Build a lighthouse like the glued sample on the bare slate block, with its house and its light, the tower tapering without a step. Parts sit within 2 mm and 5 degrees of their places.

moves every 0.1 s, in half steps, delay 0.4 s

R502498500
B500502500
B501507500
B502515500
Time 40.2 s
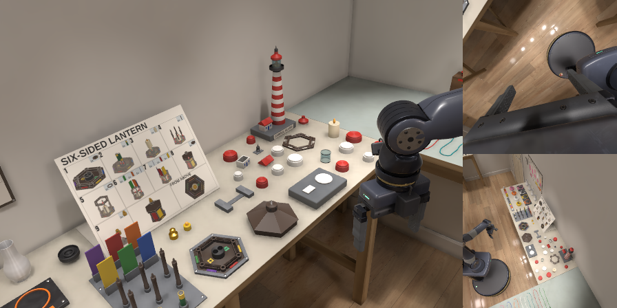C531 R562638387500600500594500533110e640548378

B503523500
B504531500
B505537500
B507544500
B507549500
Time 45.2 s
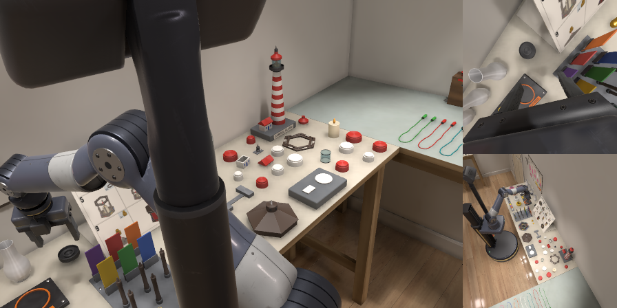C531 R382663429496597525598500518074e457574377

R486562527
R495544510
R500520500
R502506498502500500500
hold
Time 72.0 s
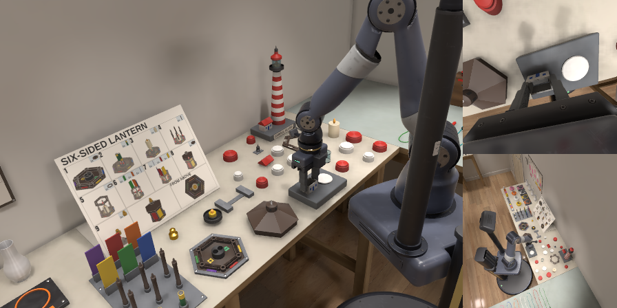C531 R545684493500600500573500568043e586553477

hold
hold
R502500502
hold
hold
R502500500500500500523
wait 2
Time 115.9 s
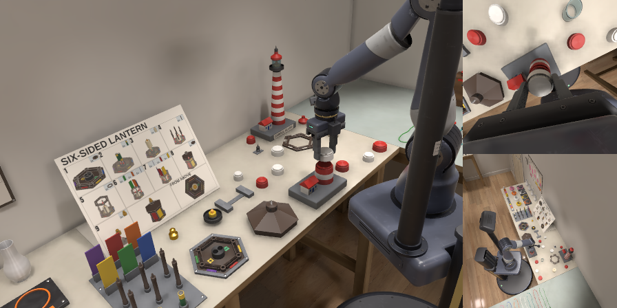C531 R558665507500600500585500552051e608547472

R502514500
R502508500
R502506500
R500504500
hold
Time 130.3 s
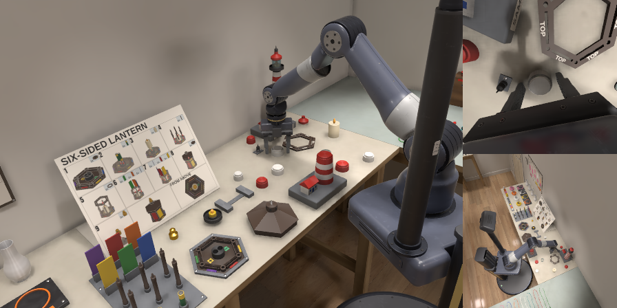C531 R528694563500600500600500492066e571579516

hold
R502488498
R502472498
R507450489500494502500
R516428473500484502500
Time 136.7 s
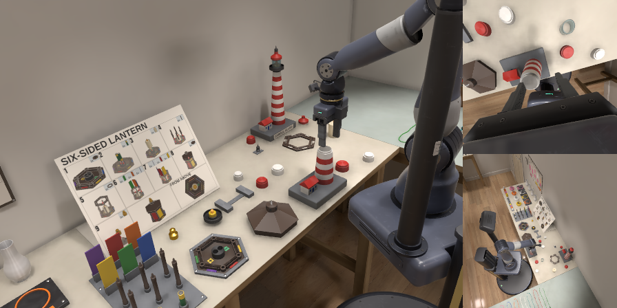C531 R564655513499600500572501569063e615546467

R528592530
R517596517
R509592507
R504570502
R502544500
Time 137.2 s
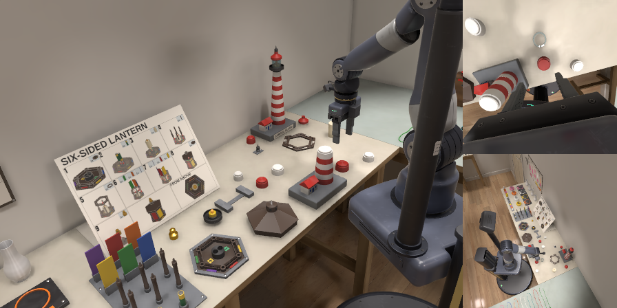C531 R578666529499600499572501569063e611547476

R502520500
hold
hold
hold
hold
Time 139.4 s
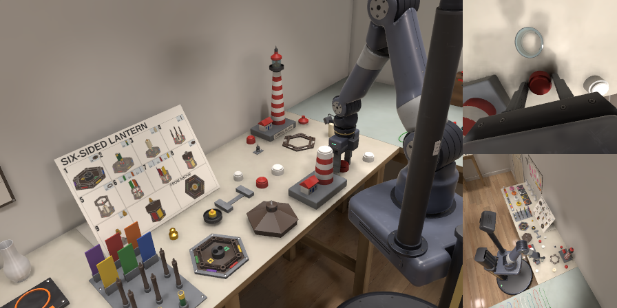C531 R579694531500600500572500569048e596557503

R500468500
R500440498
R498412496
R495398492
R491394487
R484396479
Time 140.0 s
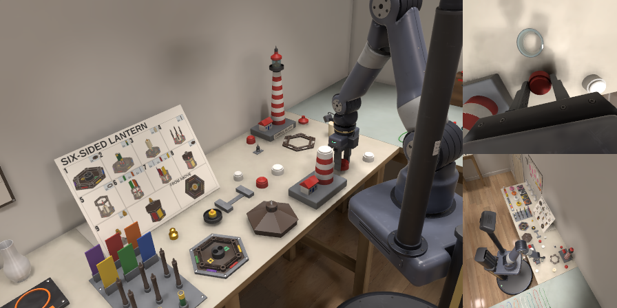C531 R579691531500600500572500569044e597556500

R472402468
R460416453
R447438440
R439458431
R437474429
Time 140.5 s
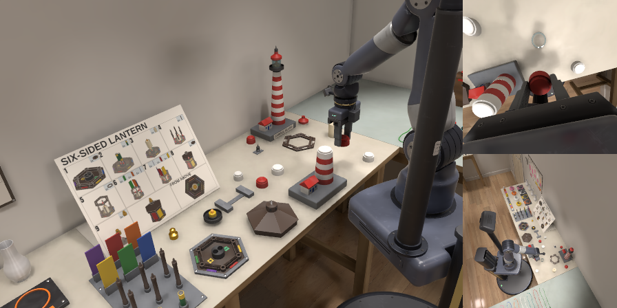C531 R577665528500600500572500569044e610547477

R450494442
R471514466
R487520485
hold
hold
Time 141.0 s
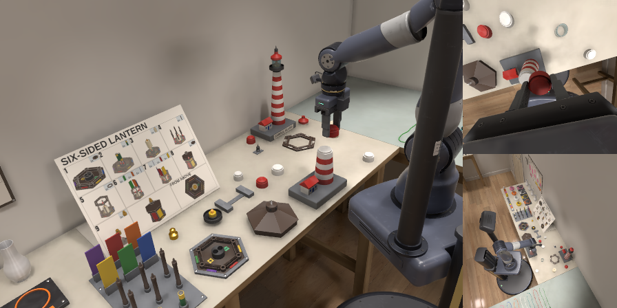C531 R563649512500600501572499569044e618546465

hold
R500514500
R500526498
R502528498
R502524498
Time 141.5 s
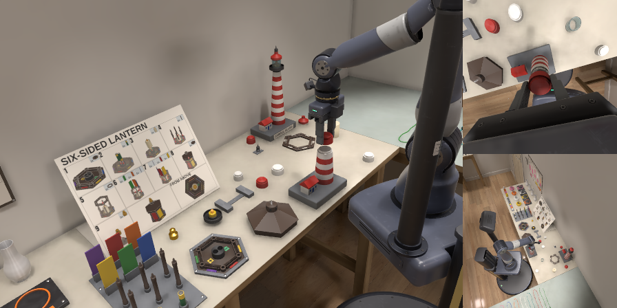C531 R558652507500600500572500569044e616546466

R502518500
R502512500
R502510500
R502510500
hold
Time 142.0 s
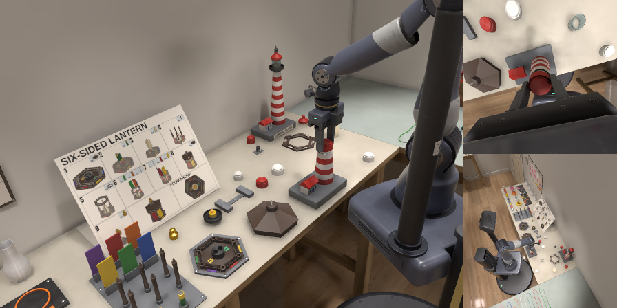C531 R558658506500600500572500569044e613546468

R500502500
hold
hold
R502500500
hold
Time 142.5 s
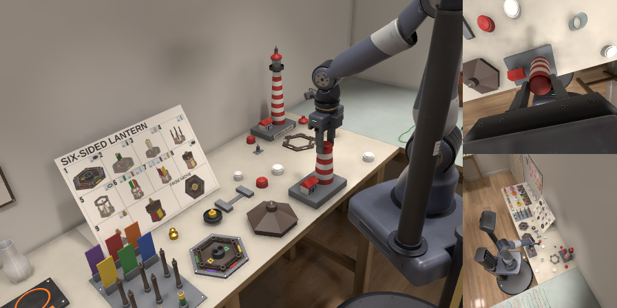C531 R558660506500600500572500569044e612547469

hold
hold
R500500500500500500517
hold
hold
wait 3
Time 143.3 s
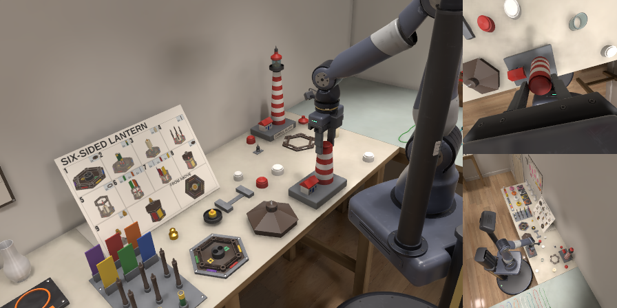C531 R558660506500600500572500569053e612547469

R502482500
R498468504
R478470518
R455486537
R434508553
R423528560
R421540562
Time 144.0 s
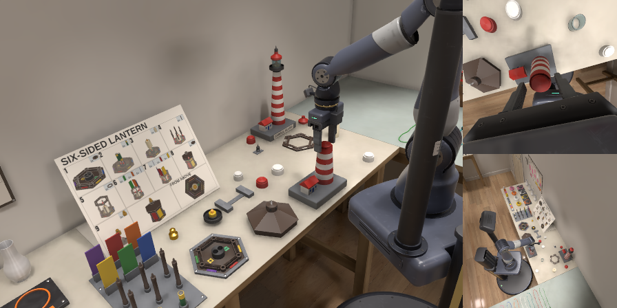C531 R558656507500600500572500569061e614546468

R423548562
R431558557
R438568549
R453580538
R470584526
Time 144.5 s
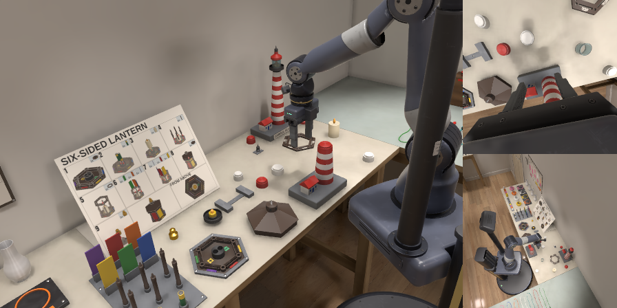C531 R540660520500600500572500569061e596550480

R485568513
R496544504
R502520498
R504506498
hold
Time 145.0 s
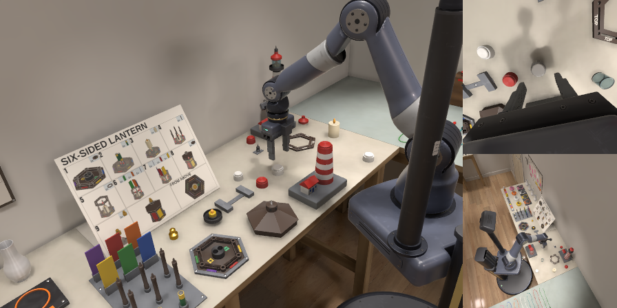C531 R526679532500600499572500569061e576563495

hold
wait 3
R502496498
hold
hold
hold
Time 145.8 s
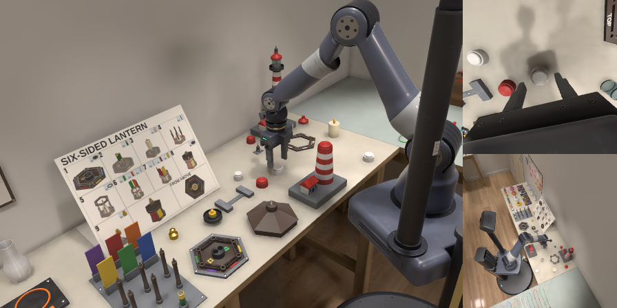C531 R525686532500600500572500569061e573566498

R502512500
R500526498
R502534498
R502532500
R502524500
R502514500
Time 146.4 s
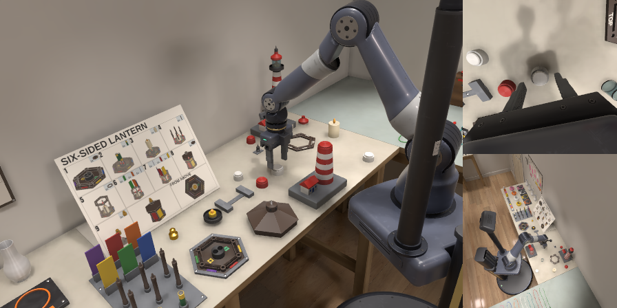C531 R525687532500600500572500569061e572566498

hold
hold
hold
R502498500500500500471
hold
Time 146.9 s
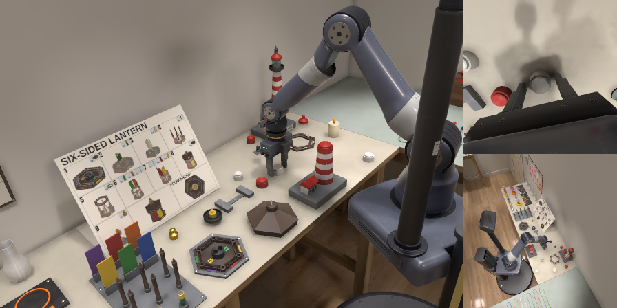C531 R525694532500600500572500569061e569570500

hold
hold
hold
hold
R502488498
R502470498
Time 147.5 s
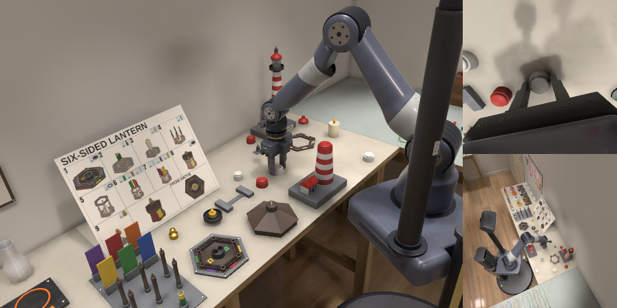C531 R525694532500600500572500569042e569570500

R504444498
R506418496
R513404491
R521400484
R532404476
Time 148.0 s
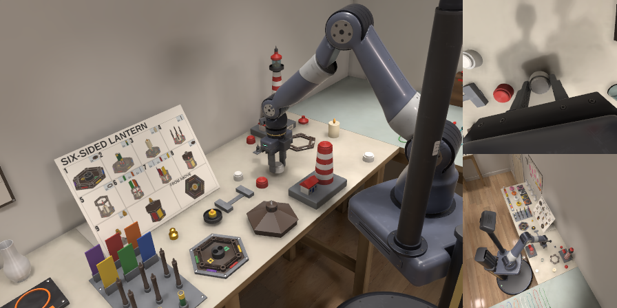C531 R525690532500600500572500569041e570568499

R543408469
R553418460
R564432453
R570444447
R575452444
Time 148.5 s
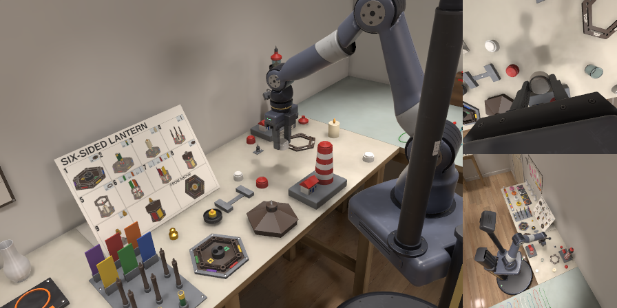C531 R530664528500600500572500569041e584557489

R577460444
R575470446
R562486455
R536506473
R517514489
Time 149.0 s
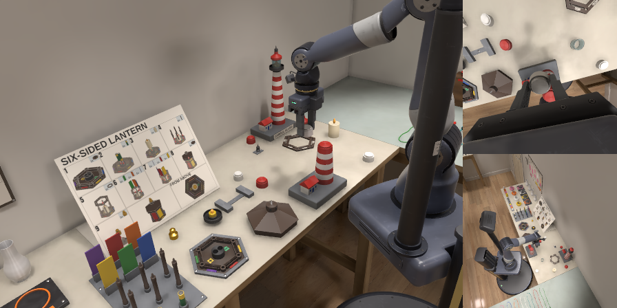C531 R548648514499600500572500569041e606548473

hold
hold
hold
hold
hold
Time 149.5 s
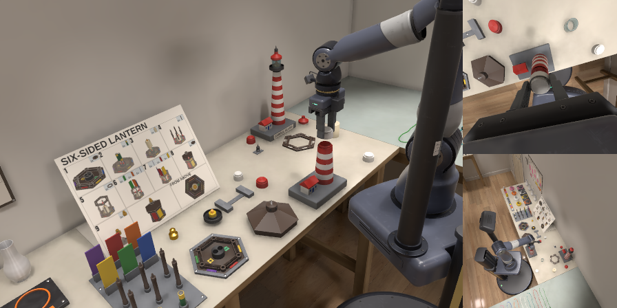C531 R559647506500600500572500569041e619546464

hold
R500500500
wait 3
R502514502
R502526502
R502526500
R502522500
R502518500
R502514500
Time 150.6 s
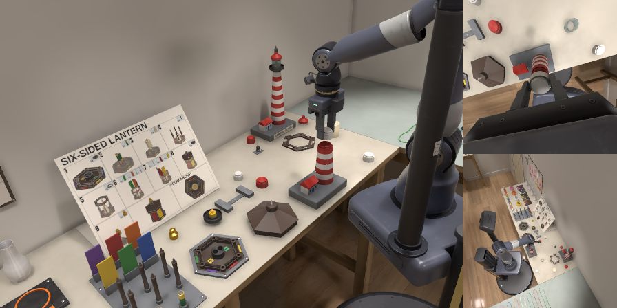C531 R558648506500600500572500569041e618546465

R502510500
R500506500
hold
R502500500
hold
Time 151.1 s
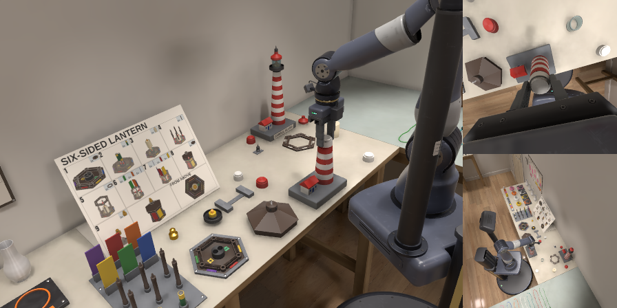C531 R558654507500600500572500569041e615546467

hold
R502500500500500500517
hold
hold
hold
hold
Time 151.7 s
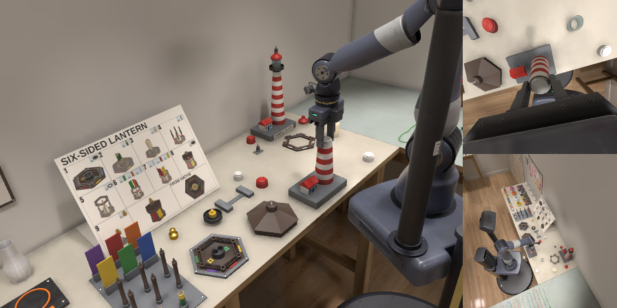C531 R558655507500600500572500569041e615546467

hold
R500480500
R496460502
R475452506
R449462510
R422490516
R408520519
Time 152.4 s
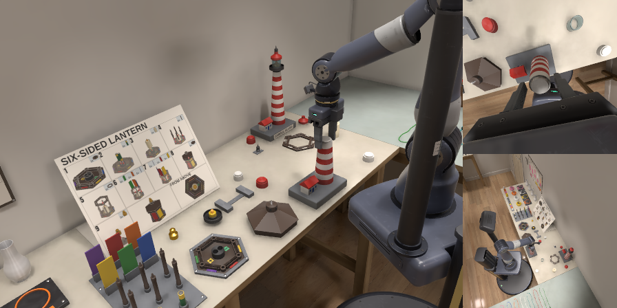C531 R558654507500600500572500569058e615546467

R402540518
R406548517
R408558517
R414562517
R422574516
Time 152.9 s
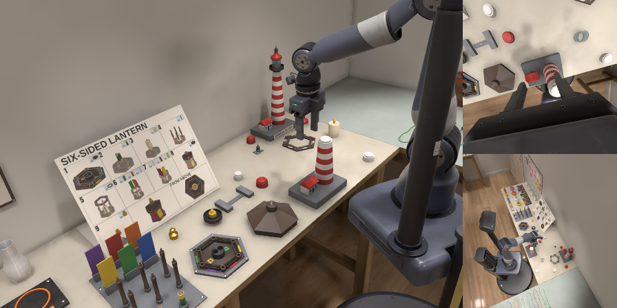C531 R543648510500600500572500569058e606547472

R435580513
R451588510
R467588507
R484568503
R496544500
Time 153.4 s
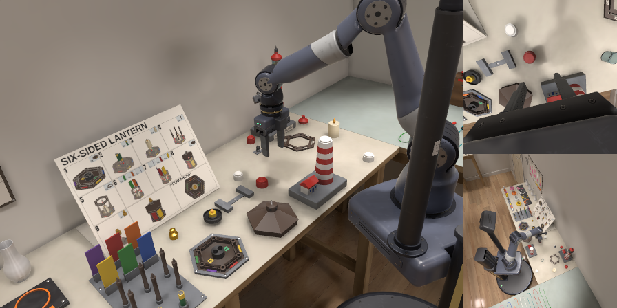C531 R518665514501600500572500569058e580557483

R502520500
R504506500
hold
hold
hold
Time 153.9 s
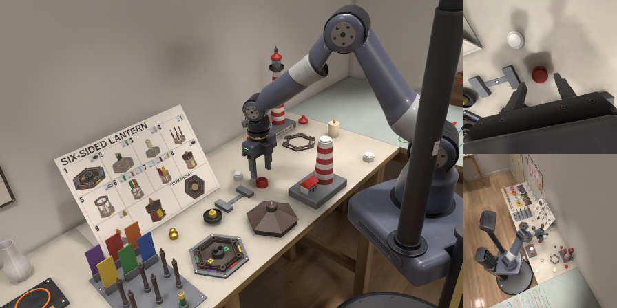C531 R510685515500600500572500569058e566567489

hold
hold
R502498498
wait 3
R502512500
R502526500
R502532498
R502532498
R502524500
